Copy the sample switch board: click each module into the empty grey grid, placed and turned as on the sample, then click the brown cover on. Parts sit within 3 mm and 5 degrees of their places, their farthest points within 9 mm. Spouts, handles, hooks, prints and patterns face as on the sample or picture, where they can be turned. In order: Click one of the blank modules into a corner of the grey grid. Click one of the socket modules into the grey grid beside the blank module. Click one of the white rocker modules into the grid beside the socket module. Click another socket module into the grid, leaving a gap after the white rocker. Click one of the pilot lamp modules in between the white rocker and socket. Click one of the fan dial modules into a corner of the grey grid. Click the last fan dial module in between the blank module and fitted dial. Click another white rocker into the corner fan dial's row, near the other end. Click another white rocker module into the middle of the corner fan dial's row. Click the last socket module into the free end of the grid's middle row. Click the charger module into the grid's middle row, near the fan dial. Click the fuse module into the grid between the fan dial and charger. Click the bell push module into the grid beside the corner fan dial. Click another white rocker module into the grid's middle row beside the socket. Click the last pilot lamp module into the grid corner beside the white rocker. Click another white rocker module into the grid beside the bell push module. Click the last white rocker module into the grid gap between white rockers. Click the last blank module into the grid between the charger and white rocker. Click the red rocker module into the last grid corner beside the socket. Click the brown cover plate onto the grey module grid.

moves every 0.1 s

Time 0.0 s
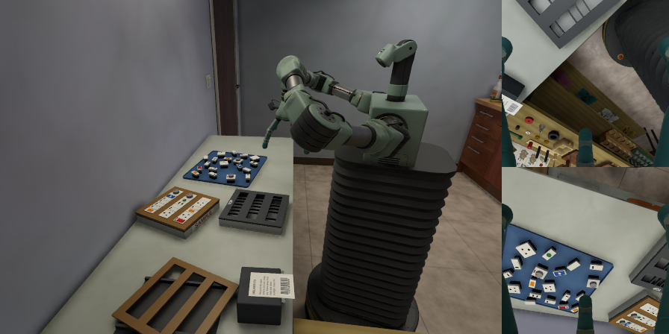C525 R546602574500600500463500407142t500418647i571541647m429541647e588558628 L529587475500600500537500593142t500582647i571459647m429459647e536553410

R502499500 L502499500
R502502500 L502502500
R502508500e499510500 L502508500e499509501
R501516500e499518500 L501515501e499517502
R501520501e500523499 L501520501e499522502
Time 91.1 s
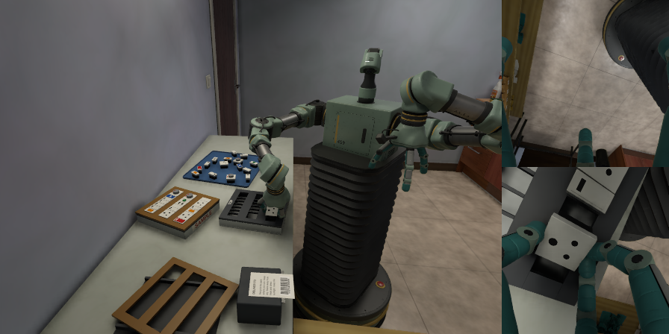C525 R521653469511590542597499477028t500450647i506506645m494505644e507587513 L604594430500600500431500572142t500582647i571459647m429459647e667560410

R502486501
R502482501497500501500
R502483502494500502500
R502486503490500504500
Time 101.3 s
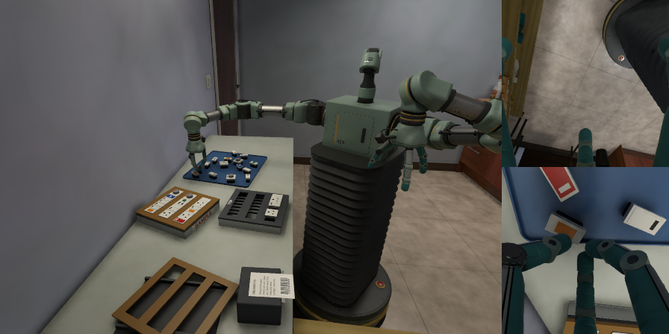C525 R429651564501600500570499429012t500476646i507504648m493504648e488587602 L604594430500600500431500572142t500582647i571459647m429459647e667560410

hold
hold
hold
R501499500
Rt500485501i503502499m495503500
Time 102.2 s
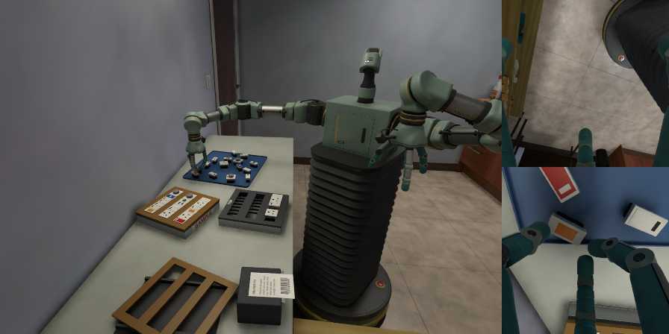C525 R429651564500600500570500428034t500449648i510506647m490506647e488588602 L604594430500600500431500572142t500582647i571459647m429459647e667560410

Rt500488498
hold
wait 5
R502497499
R502497498
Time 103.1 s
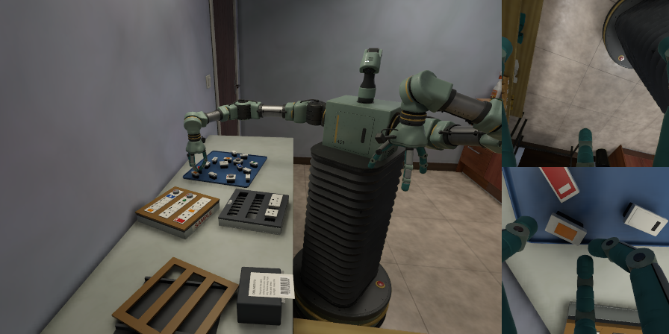C525 R429651564500600500570500429040t500441647i510506647m490506647e488588602 L604594430500600500431500572142t500582647i571459647m429459647e667560410

hold
R502498499
hold
hold
hold
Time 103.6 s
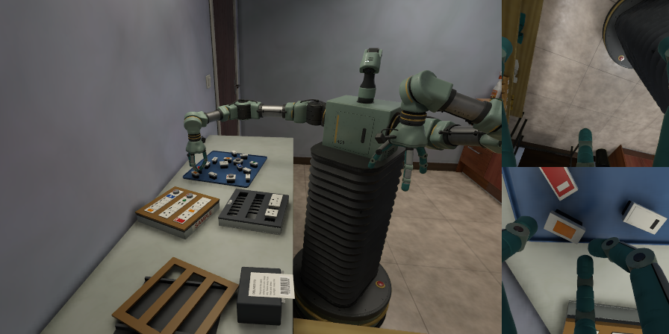C525 R429651563500600500570500429040t500441647i510506647m490506647e488588602 L604594430500600500431500572142t500582647i571459647m429459647e667560410

R501508500
R501517500500499501500
R501523499
R501522499
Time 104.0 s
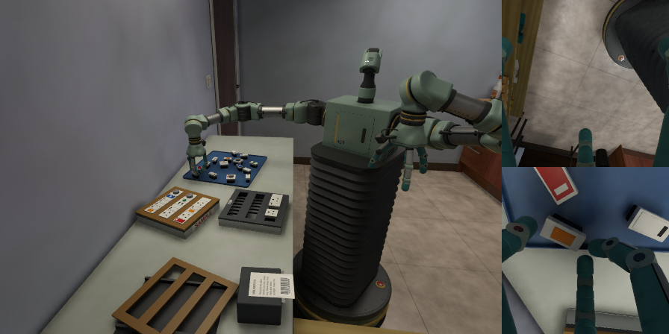C525 R429656563500600500571500429040t500441647i510506647m490506647e488589602 L604594430500600500431500572142t500582647i571459647m429459647e667560410

R501515500
hold
hold
hold
hold
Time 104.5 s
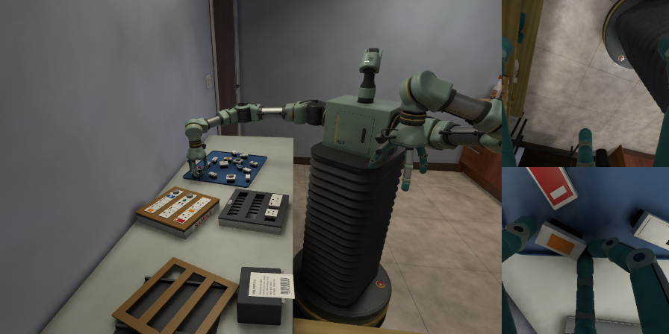C525 R429659563500600500571500429040t500441647i510506647m490506647e488591602 L604594430500600500431500572142t500582647i571459647m429459647e667560410

Rt500513500i492495496m508496496
Rt500522500i488493493m511494493
Ri489494493m510494493
Rt500523497i488492491m512492491
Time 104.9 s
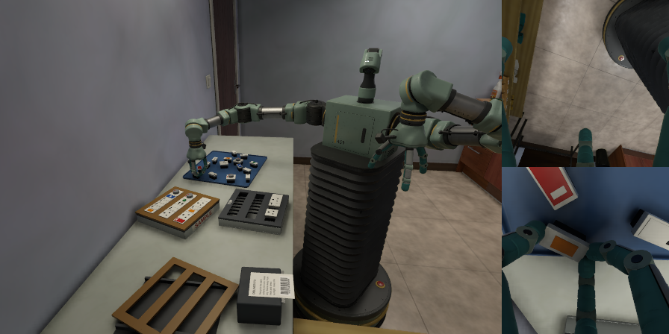C525 R429659563500600500571500429029t500450648i506506645m493506645e488591602 L604594430500600500431500572142t500582647i571459647m429459647e667560410

Rt500525496
Rm512490492
Rt500523496i490489492
Rt500522496
Rm511488491
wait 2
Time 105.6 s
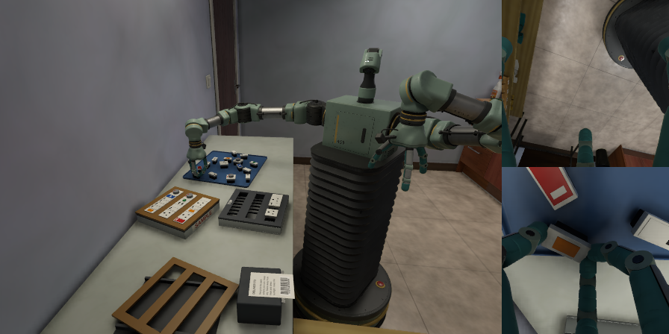C525 R429659563500600500571500429029t500452648i506507645m494507645e488591602 L604594430500600500431500572142t500582647i571459647m429459647e667560410

R501485500
R502471499
R507457494
R515452487501498500500
